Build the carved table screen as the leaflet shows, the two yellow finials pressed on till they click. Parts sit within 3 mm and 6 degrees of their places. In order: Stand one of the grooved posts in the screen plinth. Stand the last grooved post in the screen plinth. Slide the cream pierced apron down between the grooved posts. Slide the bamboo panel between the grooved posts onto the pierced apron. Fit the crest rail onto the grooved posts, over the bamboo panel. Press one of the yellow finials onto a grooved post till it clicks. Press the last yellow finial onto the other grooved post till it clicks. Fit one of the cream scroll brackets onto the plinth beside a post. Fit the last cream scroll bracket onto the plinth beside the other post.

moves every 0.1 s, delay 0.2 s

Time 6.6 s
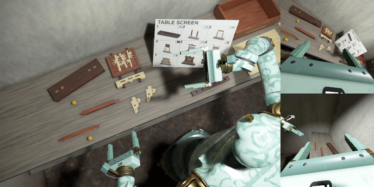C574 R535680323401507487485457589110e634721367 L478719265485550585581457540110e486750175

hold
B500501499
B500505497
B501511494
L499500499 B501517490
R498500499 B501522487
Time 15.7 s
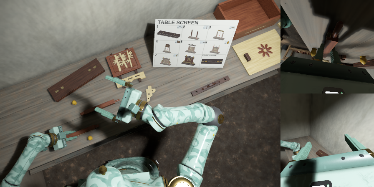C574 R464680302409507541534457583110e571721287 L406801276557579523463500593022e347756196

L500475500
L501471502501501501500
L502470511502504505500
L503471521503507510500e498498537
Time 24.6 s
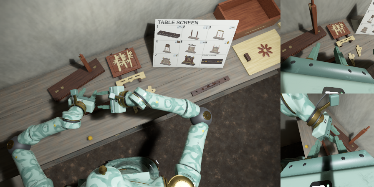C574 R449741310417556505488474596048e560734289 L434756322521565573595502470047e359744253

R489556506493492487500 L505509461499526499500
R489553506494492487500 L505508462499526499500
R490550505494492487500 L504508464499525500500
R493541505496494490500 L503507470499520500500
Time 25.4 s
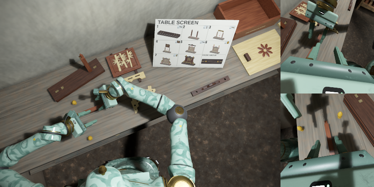C574 R441783314442578477463500593048e536739293 L437763295561567543557501418047e345739233

hold
hold
hold
hold
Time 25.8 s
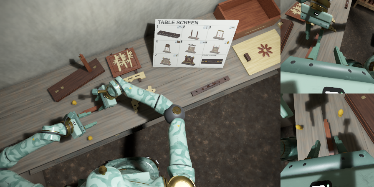C574 R441783315443579477462500593048e535738293 L437763294562567542555500417047e345739232

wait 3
R497510498
R493521498
R491525497
R491525497
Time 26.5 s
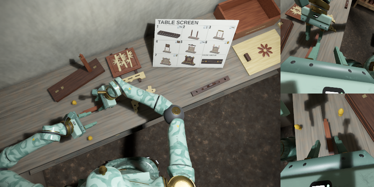C574 R439788314443579477462500593048e534741292 L438763294562567542556500417047e345739232

R492522497
R494518497
R496513497
R497508498
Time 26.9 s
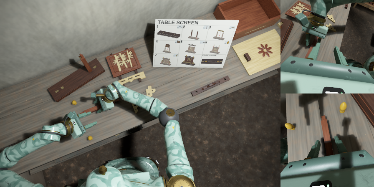C574 R436798313443579477462500593048e529746290 L437763294562567542556500417047e345739232

hold
R500501500
R500500500500500501460
R500500499500500501460
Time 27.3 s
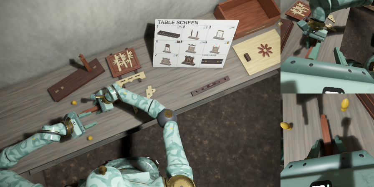C574 R435800313443579477462500593048e528747289 L437763294562567542556500417047e345739232

R500499499500500500460
R500499500500500500479
hold
hold
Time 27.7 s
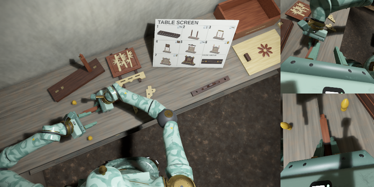C574 R435801313442579477462500593021e528747289 L437763294562567542556500417047e345739232

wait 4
R500495499 L498497505495493497500
R500490499 L496496510489486494500
R501486500 L495494514485481492500
R501483500 L494493516483478490500
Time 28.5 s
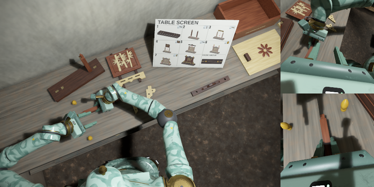C574 R434799313442578477462499593021e528746290 L437762295561567542561494421047e345739233

R501482500 L494493516482477489500
R500483499 L495493514481476489500
R500483500499501499500 L496493512481476489500
R500483501498502499500 L497494511481476489500
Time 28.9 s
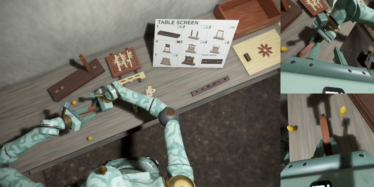C574 R435792313442578477463499593021e530743291 L434760302557569544580465451047e346738238

R501484501497504500500 L499494508481476488500
R501486502495508499500 L501493507481476488500
R502488504492511498500 L503493505481477488500
R502489506491513498500 L502494504481476488500
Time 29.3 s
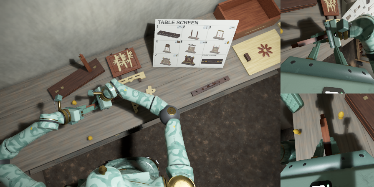C574 R435785313442578477467503594021e531739292 L433757307554572544581442496047e348736242

R503490506490515498500 L502494504481476488500
R503490505490515498500 L503493504481476488500
R502490505490515498500 L503493503481476489500
R502490506490515498500 L503494503481476489500
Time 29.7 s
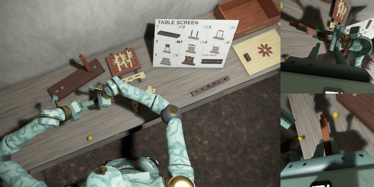C574 R436781316440577478488519598021e532738293 L434754309552574543562433541047e350733246

R502490506490515498500 L503493503481475489500
R503489506490515498500 L503493503482474489500
R503490506490514498500 L503493502482475489500
R502490505490514498500e502501500 L503492503482475490500
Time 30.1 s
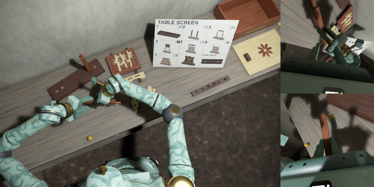C574 R437776319437575480511534593021e534737293 L435751311550577540527442577047e352729250

R502490505490515498500 L503492503482475490500
R503490506490515498500 L504492502483474490500
R503489506490515498500 L504492501483474490500
R502490506490515498500 L503491502483474490506
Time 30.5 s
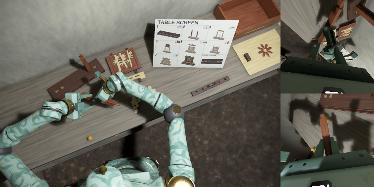C574 R438772321435574483533547582021e535737293 L437748312548579538485465592047e354725254

R502491506490515498500 L503491502483473490500
R503490506490515498500 L504491502484473491504
R503489505490514498500 L504491501484473491500
R503490506490514498500 L504491501484473491500
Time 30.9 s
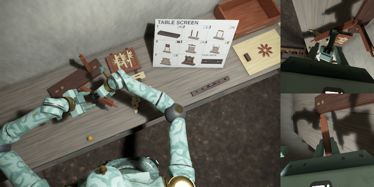C574 R439768324434574486552558563021e536735294 L438744313545582536444494583055e356719257

R502490506490515498500 L504491501485473491500
R503490506490515498500 L504491501485473491500
R503490505490514498500 L504490501485472491500
R503490506490514498500 L504490501485472491500
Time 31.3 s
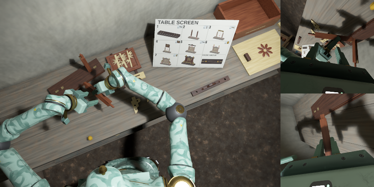C574 R440764327434574489566564540021e537733294 L440740314542584535417521551055e358713260

R503490506490515498500 L504490501486472491500
R502490505490515497500 L504490500486472491500
R502490505490515497500 L504489500486472492500
R503491506490515498500 L504489501487472492500
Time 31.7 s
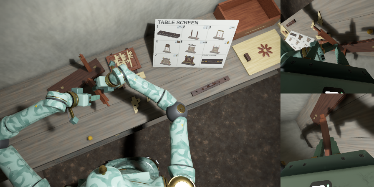C574 R442760330434575493574566513021e537731294 L442736315540585533409541505055e361706261

R503491506490514498500 L505490501488472492500
R503491505491513498500 L504490500488472492500
R502492504493511499500 L503491500490477494500
R502494503494509499500 L503493500493483495500
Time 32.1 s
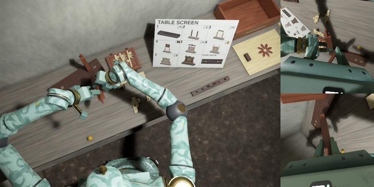C574 R443756333435576495576563486021e536728295 L444732315537587532423548459055e364698262

R502496502496505499500 L502496499496490497500
R501498500499502500500 L500498499
R500499499
R500499499500500500500 L500499499500500500500
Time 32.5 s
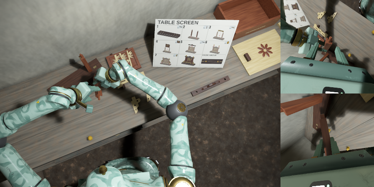C574 R443754334436577496575561472021e536727295 L445729315536588532437548438055e365695262

hold
hold
hold
L502508503500499500500
L503517506
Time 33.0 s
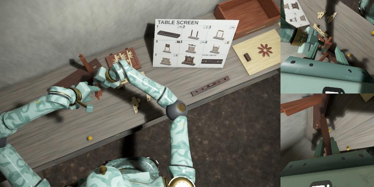C574 R443754334436577497574561472021e536727295 L445729315536588532437548438055e365695262

L505521506500499499500
L506520506
L507519506
L507516505
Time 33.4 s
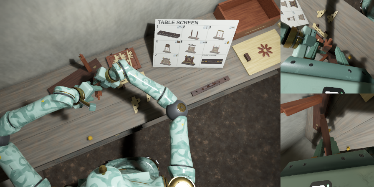C574 R443754334436577497574561472021e536727295 L447738319536588532439548437055e366700265

L505510503
L502505501
L501502500
hold
